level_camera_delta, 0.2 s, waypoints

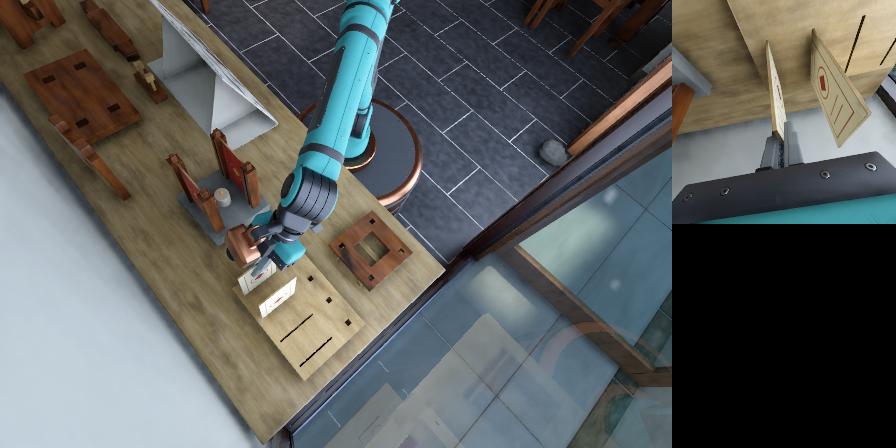R -77 764 235, -45 81 -38, 67 2 -74, 3. Camera 919, 11 90 41, 99 -12 0

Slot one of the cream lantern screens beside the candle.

R500488499500500500497
